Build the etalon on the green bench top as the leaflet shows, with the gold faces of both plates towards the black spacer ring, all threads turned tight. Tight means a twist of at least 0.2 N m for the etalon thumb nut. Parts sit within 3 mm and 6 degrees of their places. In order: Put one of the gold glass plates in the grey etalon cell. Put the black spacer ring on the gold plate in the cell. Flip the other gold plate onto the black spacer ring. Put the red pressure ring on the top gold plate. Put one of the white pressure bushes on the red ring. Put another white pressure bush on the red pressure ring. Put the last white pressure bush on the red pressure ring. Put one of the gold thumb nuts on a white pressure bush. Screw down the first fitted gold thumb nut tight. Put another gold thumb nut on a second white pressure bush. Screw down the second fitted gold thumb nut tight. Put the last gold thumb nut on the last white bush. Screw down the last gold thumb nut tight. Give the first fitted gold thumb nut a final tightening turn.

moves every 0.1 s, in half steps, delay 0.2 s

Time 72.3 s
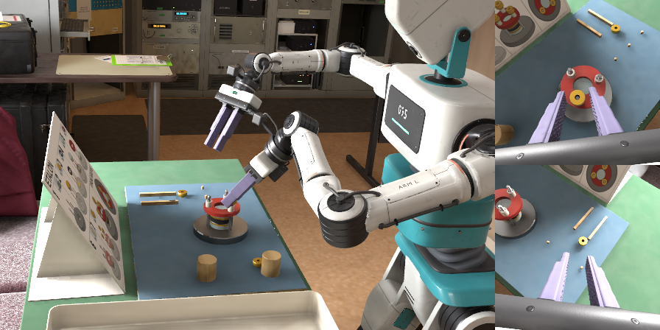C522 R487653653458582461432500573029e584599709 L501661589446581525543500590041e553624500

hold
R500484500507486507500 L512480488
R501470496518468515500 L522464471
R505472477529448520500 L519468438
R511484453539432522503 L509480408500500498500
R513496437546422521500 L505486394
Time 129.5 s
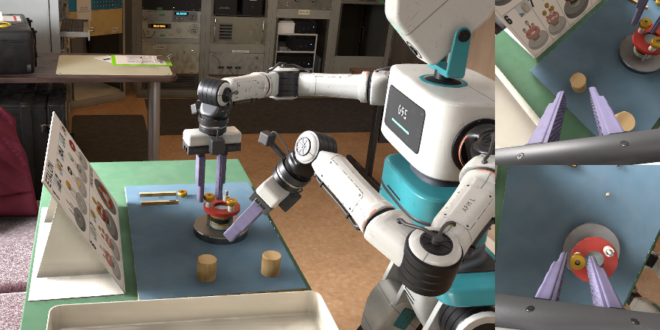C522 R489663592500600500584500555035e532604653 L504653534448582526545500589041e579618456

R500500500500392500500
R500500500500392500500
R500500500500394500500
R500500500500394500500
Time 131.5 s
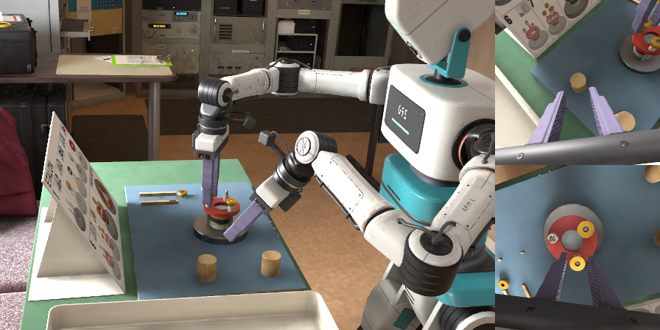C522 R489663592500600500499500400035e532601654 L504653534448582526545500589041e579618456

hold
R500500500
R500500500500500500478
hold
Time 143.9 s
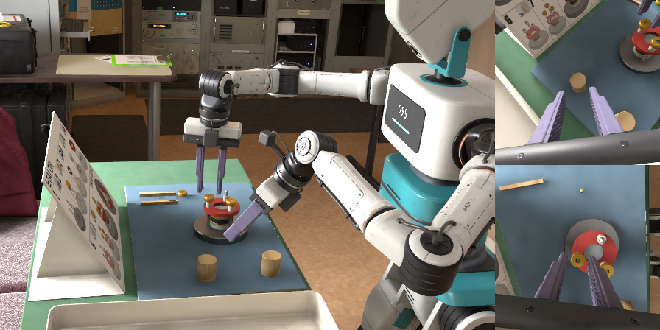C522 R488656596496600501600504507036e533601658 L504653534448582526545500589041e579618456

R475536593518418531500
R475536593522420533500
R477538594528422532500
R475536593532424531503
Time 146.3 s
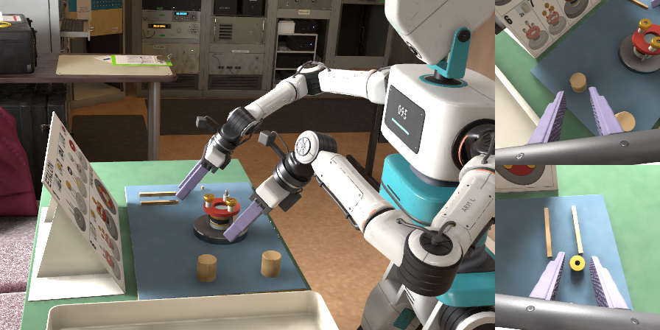C522 R467683641443582502504500600044e556610692 L504653534448582526545500589041e579618456

R500500500500500500470
hold
hold
hold
hold
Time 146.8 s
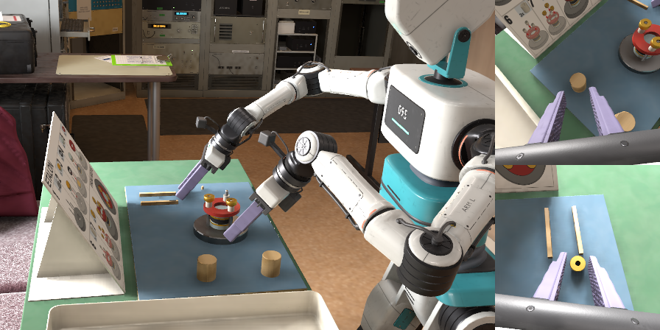C522 R467683641443582502504500600025e556610692 L504653534448582526545500589041e579618456

hold
R500496500
R503478496
R507456491
R527448469500494500500
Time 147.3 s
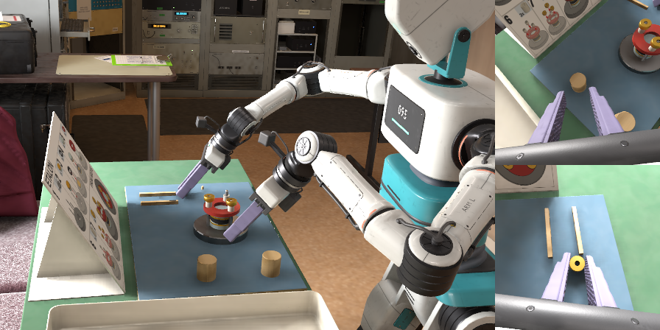C522 R467681640442582502504500600025e556609693 L504653534448582526545500589041e579618456

R544446444500488500500e501480504
R554448431500484500500e496476499
R557450427500484500500
R557452427500484500500
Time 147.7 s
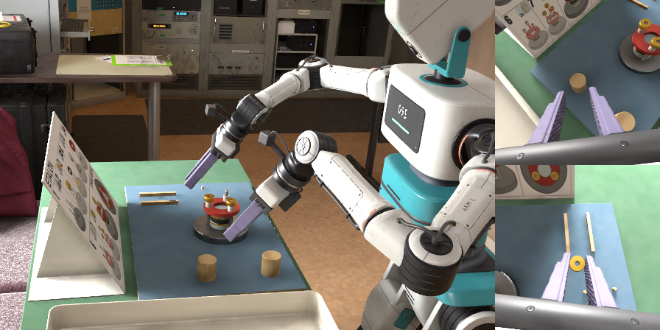C522 R476669630442581497496500600025e556605694 L504653534448582526545500589041e579618456

R557452427500484498500
R556452429500484498500
R554456431500486500500
R544476444500490500500
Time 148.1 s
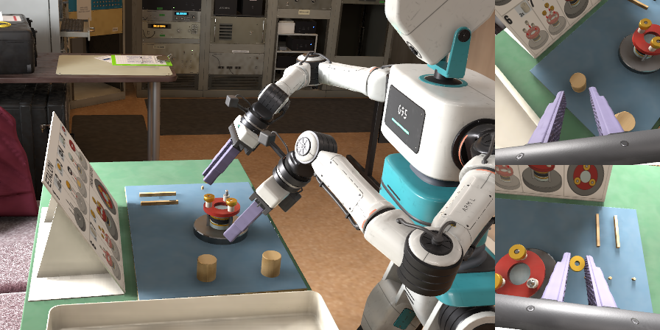C522 R489659614443582491484500599025e553602691 L504653534448582526545500589041e579618456

R530494458
R515500478
hold
R500500500
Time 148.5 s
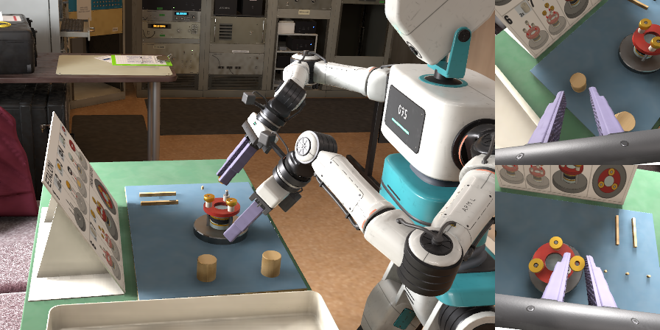C522 R496655604443581489479499598025e549602686 L504653534448582526545500589041e579618456

hold
R500502498e500494502
R508506489500498500500
R513510480
R510516485
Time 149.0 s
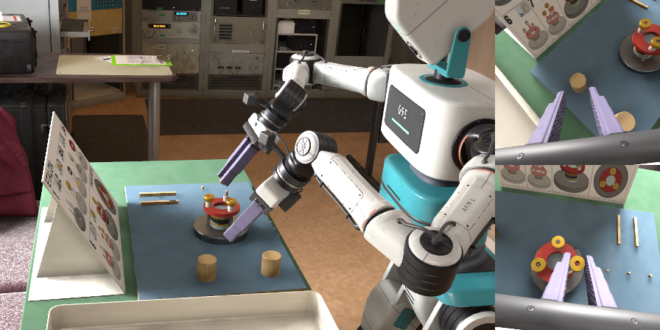C522 R496656604443581488479500598025e548601686 L504653534448582526545500589041e579618456

R503518496
R500518500498500498500
R500518500
R500510500500500500500
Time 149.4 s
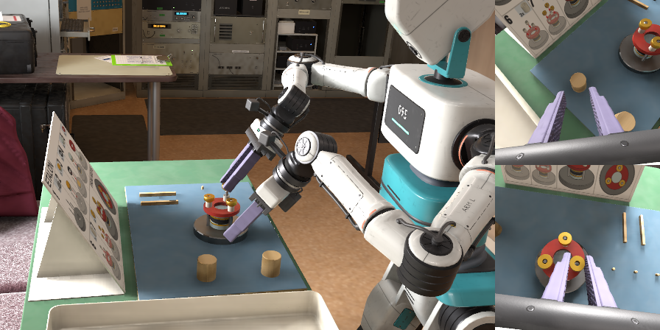C522 R498659602444582488479500598025e547603684 L504653534448582526545500589041e579618456

R500502500
hold
hold
hold
hold
R500502498500500500510
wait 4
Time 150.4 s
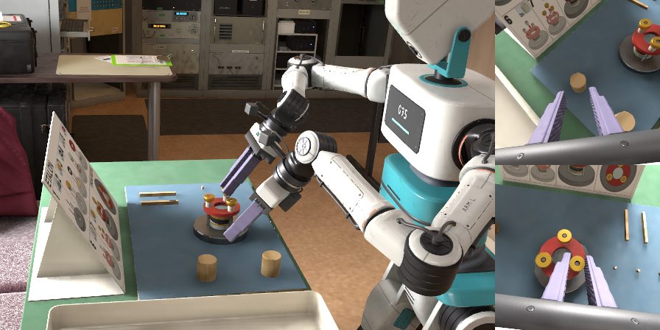C522 R498661602444582488479500598025e547604684 L504653534448582526545500589041e579618456

hold
hold
hold
hold
R500500502500490498500
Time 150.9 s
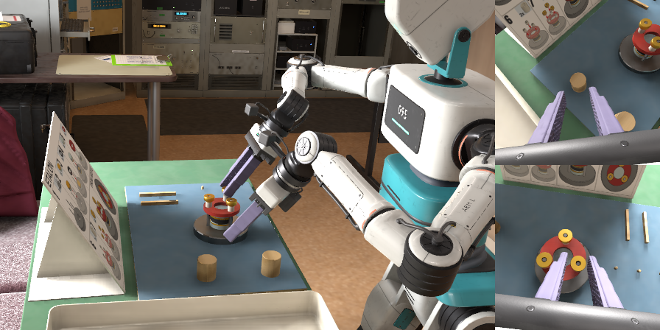C522 R498661601444582487479500598035e547604684 L504653534448582526545500589041e579618456

R500500500503474494500
R500500500506452489500
R500502500508432485500
R500500500510420483500
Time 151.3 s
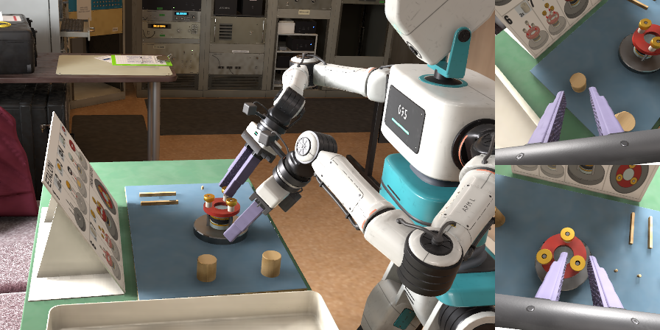C522 R498661601452585479459499591035e551602688 L504653534448582526545500589041e579618456

R502500500512416486500
R502500500516416488500e482486483
R502502500519414491500
R504502499521410493500
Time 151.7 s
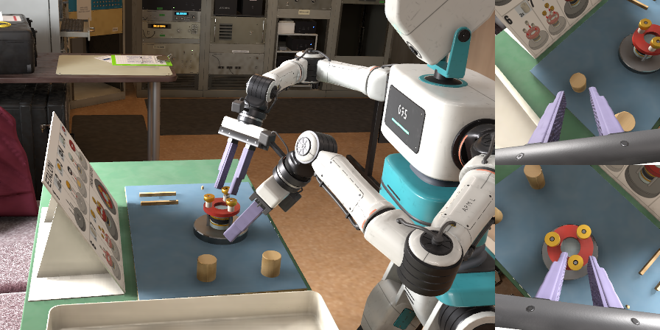C522 R498662602480592466414500551035e551600689 L505653534448582526545500590041e579618456

R504502499523410495500
R502502500522412501500
R502502500522412505500
R504502501521412509500
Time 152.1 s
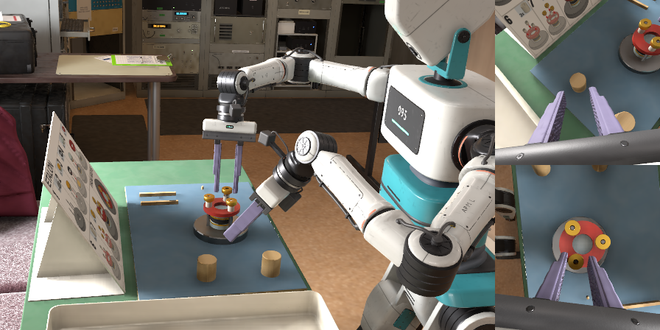C522 R499662602503597476401500485035e542598677 L504653534448582526545500590041e579618456

R502502502521412511500e478480456
R500502502518412515500
R500500500514412516500
R502500500508412513500
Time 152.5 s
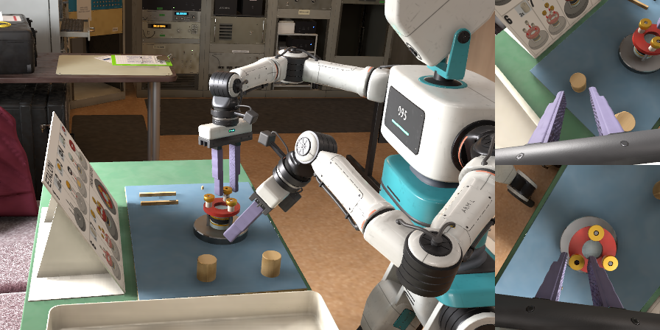C522 R499662602505600495433500426035e537595668 L504653534448582526545500590041e579619456

R502502500503412506500
R500502500500410500500
R500500500500410500500
R500500500500412500500
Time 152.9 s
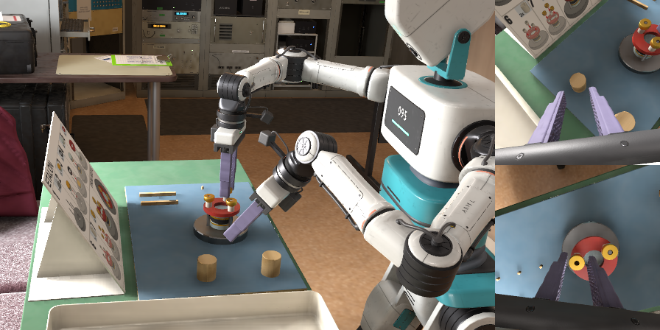C522 R499663602500600500496500400035e537596667 L504653534448582526545500589041e579619456

R500500500500414500500
R500500500500428500500
R500500500500448500500
R500500500500468500500e500492500
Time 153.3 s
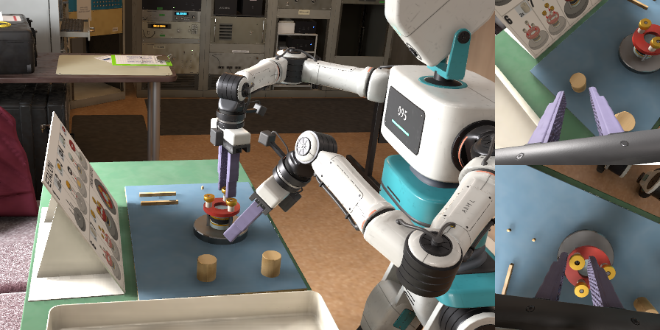C522 R499662602500600500555500417035e537596667 L504653534448582526545500589041e579619456

hold
hold
R500502500500500500500
hold
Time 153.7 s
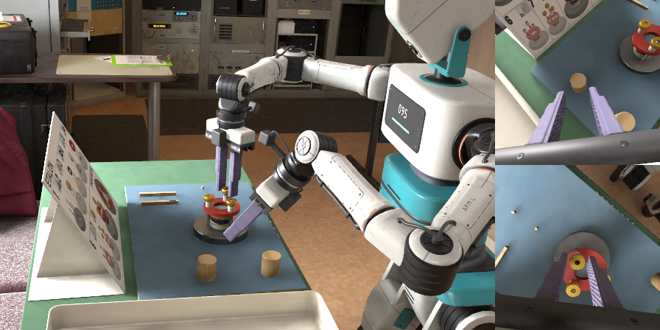C522 R499662602500600500567500425035e537595667 L504653534448582526545500589041e579618456

hold
R500500500500500500478
hold
hold
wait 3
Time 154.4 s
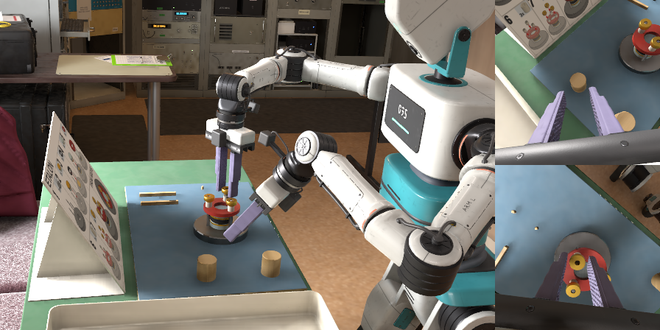C522 R499663602500600500567500426025e537595667 L504653534448582526545500589041e579618456

R500500500500524500500
R500500500500568500500
R500500500500596500500
R500500500500604500500
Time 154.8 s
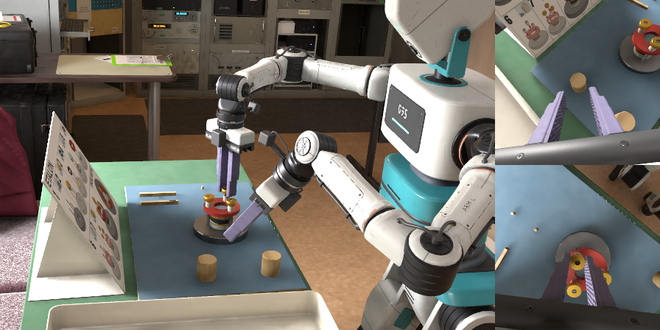C522 R499663602500600500555500417025e537595667 L504653534448582526545500589041e579618456

R500500498500604500500
R500500498500604500500
R500500498500604500500
R500500498500604500500e499492496
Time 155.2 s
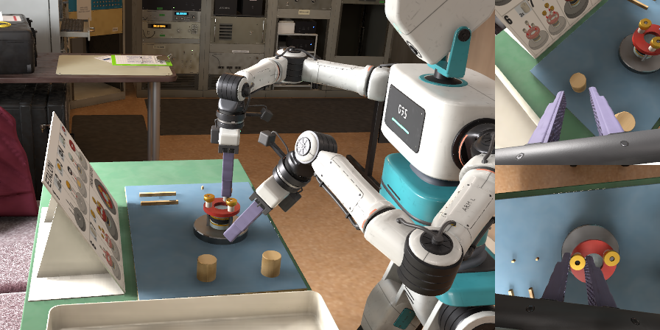C522 R499663602500600500479500402025e537596667 L504653534448582526545500589041e579618456

R500500498500604500500
R500500498500604500500
R500500498500604500500
R501500496500604500500
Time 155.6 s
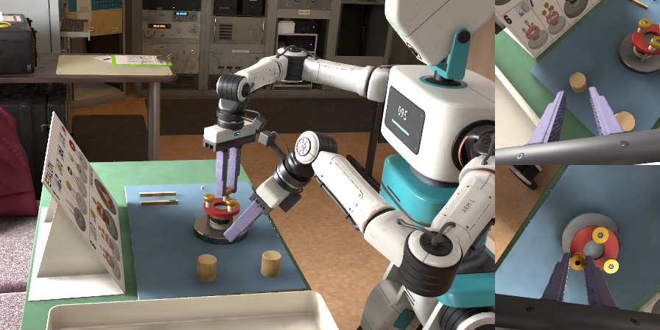C522 R499663602500600500415500447025e537595667 L505653534448582526545500589041e579618456

R501500496500604500500
R499500496500604500500
R499500496498604500500e500494500
R498500498498606500500
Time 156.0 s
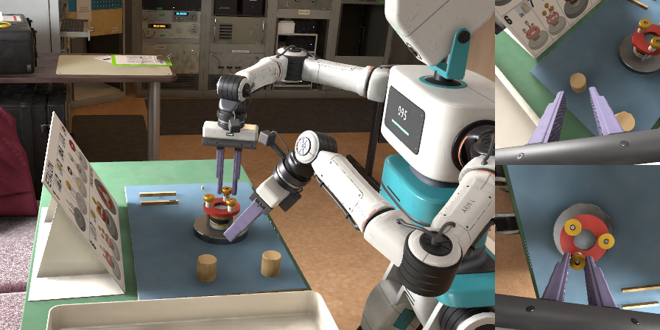C522 R499663602500600500403500525025e537595667 L504653534448582526545500589041e579618456

R498500498500606500500
R498500498500604500500
R498500498500604500500
R498500498500604500500
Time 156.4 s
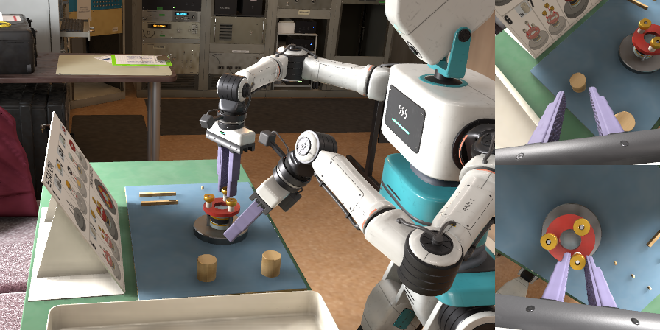C522 R500663602500600500451500587025e537594667 L505653534448582526545500589041e579618456

R498500498500604502500e502492502
R498500498500606502500
R498500498500606500500
R498500500500604500500
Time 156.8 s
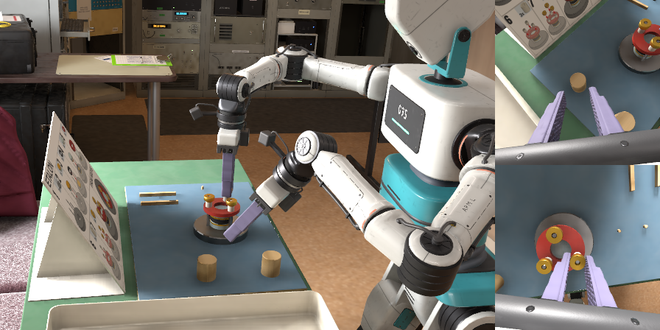C522 R500663602500600500529500596025e537593667 L505653534448582526545500589041e579618456

R498500500500604500500
R498502500500604500500
R498502500500604500500e499492496
R498502500500604500500
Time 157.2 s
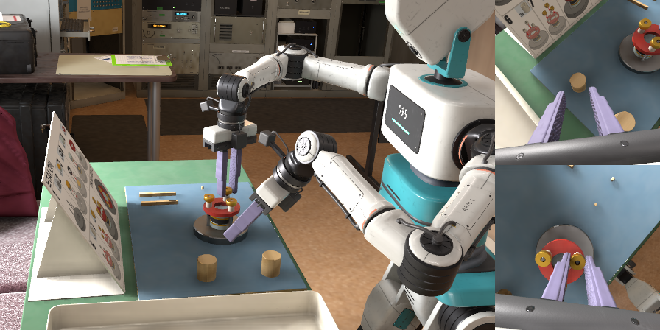C522 R499663602500600500589500546025e537593667 L505653534448582526545500589041e579618456

R498502500500580500510
R500502500500538500500
hold
hold
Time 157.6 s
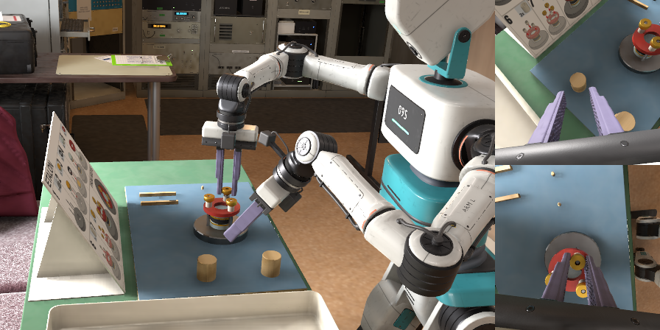C522 R499663602500600500598500482025e537592667 L505653534448582526545500589041e579618456

hold
R500500500500500500500
R500498500500476500500
R500498500500432500500
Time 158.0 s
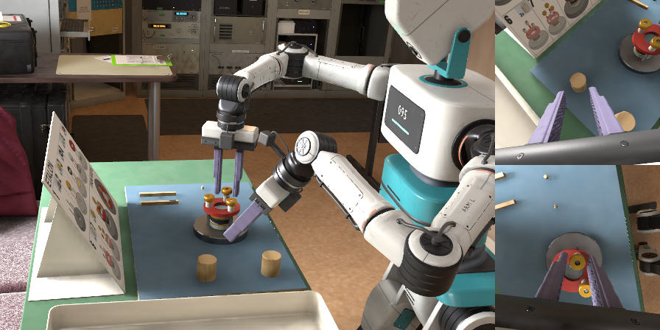C522 R499663602500600500598500481035e537592667 L504653534448582526545500589041e579618456

R500500500500402500500
R500502500500394500500
R500500500500394500500
R500500500500394500500
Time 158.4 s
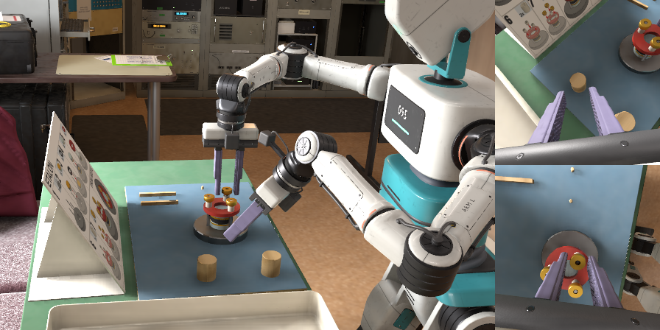C522 R499663602500600500597500525035e537593667 L504653534448582526545500589041e579618456

R500500500500392500500e500498500
R500500500500392502500
R500500500500394502500
R500500500500394500500
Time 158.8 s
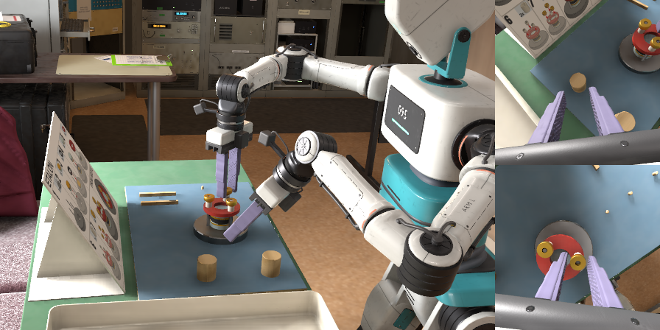C522 R499663602500600500538500592035e537593667 L504653534448582526545500589041e579618456

R500500500500394500500
R500500500500394500500
R500500500500392500500
R498500500500392500500
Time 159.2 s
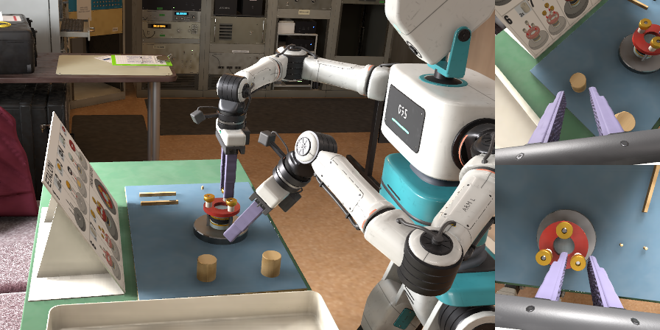C522 R499663602500600500459500591035e537594667 L504653534448582526545500589041e579618456

R500500500500394500500e500498500
R500500500500394500500
R500498500500394500500
R500500500500394500500
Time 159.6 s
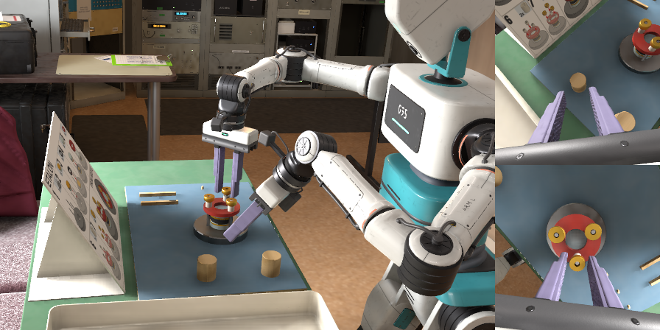C522 R499663602500600500405500531035e537595667 L504653534448582526545500589041e579618456

R500500500500392500500
R500500500500392498500
R500500500500394498500
R500500500500394500500e502496502
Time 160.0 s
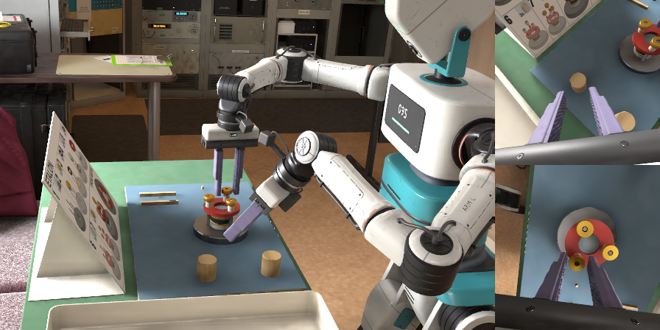C522 R499663602500600500413500451035e537596667 L504653534448582526545500589041e579618456

R500500500500394500500
R500500500500394500500
R500500500500392500500
R500500502500392500500
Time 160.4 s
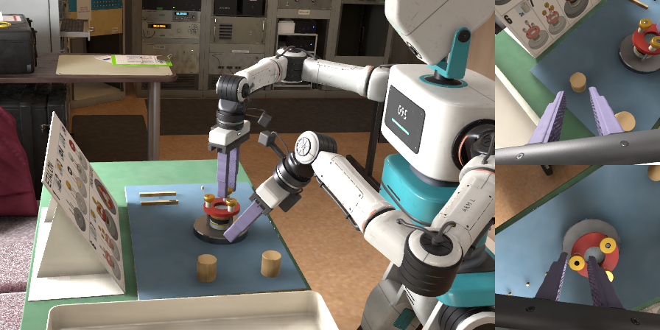C522 R499663602500600500466500406035e537595667 L505653534449582526545500589041e579618456

R500500500500418500478
R500500500500462500500
hold
hold
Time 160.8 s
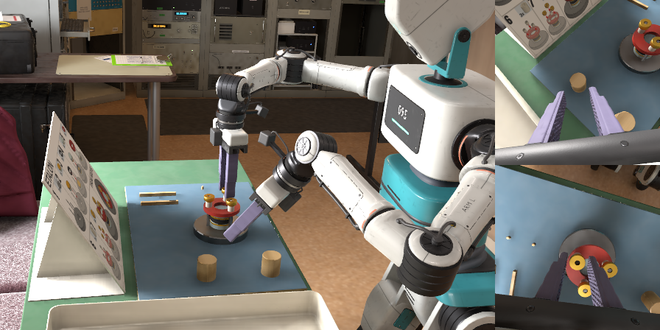C522 R499663602500600500542500409035e537596667 L504653534448582526545500589041e579618456

hold
hold
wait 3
R500500500500546500500
R500500500500592500500e500494500
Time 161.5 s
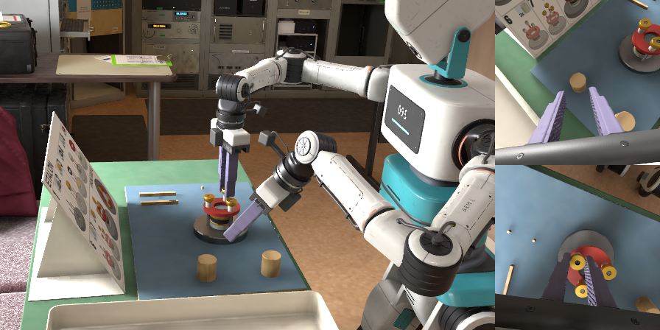C522 R499663602500600500543500410026e537596667 L504653534448582526545500589041e579618456

R500500498500606500500
R500500498500606500500
R500500498500606500500
R500500498500606500500
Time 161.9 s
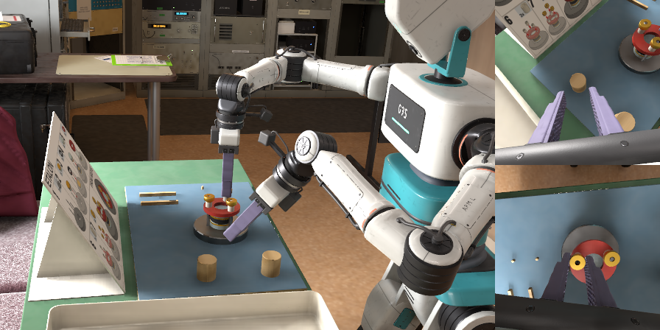C522 R499663602500600500479500402026e537595667 L504653534448582526545500589041e579618456

R500500498500606500500e502494502
R500500498500608500500
R500500498500608500500
R500500498500606500500
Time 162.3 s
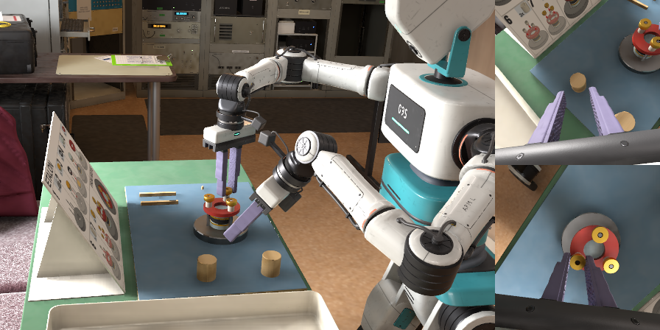C522 R499663602500600500420500440026e537595667 L505653534448582526545500589041e579618456

R501500496500606500500
R499500496500606500500
R499500496500606500500e499492496
R498500498500608500500
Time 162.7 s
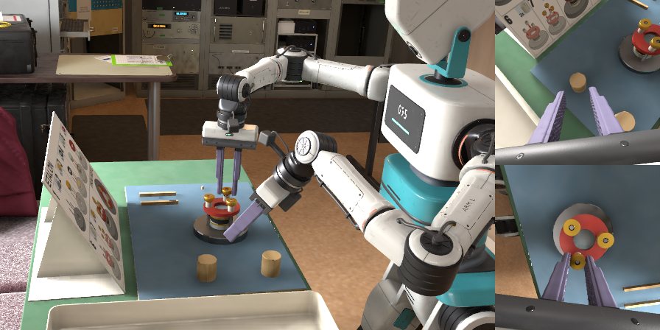C522 R499663602500600500404500528026e537595667 L504653534448582526545500589041e579618456

R498500498498608500500
R498500498500606500500
R498500498500606500500
R498500498500608502500
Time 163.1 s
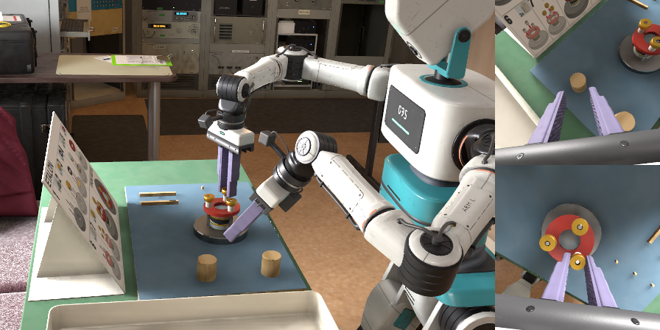C522 R500663602501600500455500590026e537594667 L505653534448582526545500589041e579618456

R498500498500608502500
R498500498500606500500e502492502
R498500500500606500500
R498500500500606500500
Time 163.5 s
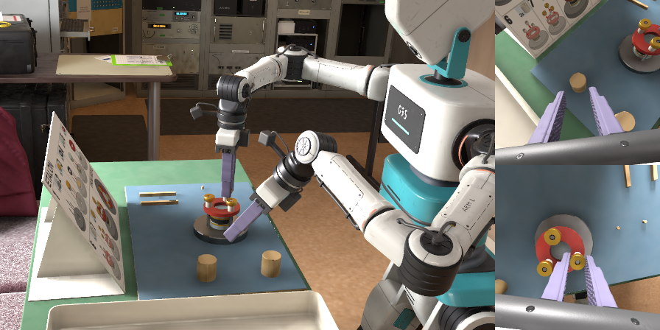C522 R500663602500600500536500593026e537593667 L504653534448582526545500589041e579618456

R498500500500608500500
R498500500500608500500
R498500500500606500500
R498500500500600500510
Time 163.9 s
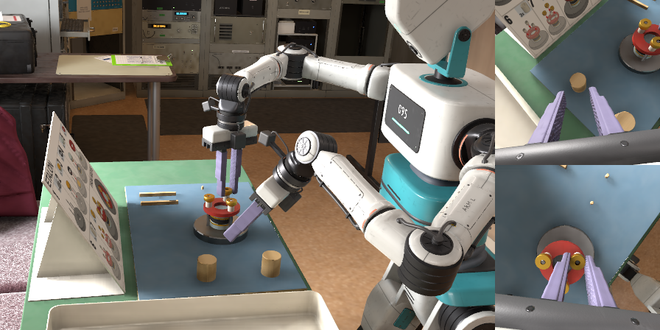C522 R499663602500600500593500537026e537593667 L504653534448582526545500589041e579618456

R500500500500562500500e499492496
hold
R500500500500502500500
hold
